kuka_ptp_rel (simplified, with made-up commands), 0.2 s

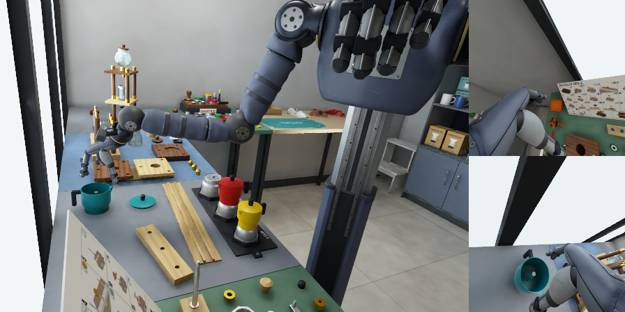R joints 11 16 45 77 -16 -65 35, 392 -653 111, 0 1 -100, 21 -98 -1, 96, tips 15 -9 124, 24 103 125, 6 103 125, -10 40 66, -21 40 59. L joints 88 16 -63 84 51 -97 56, 631 39 536, 0 0 -100, -100 0 0, 96, tips 15 12 123, 21 -106 124, 4 -106 125, -13 -107 122, -28 -104 102. Torso joints 899. Base. Camera 949 85 538, -83 -43 -35, -50 86 11

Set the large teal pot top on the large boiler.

R: PTP_REL {A1 2.63, A2 0.73, A3 -0.34, A4 -4.79, A5 -3.29, A6 1.45, A7 3.76}
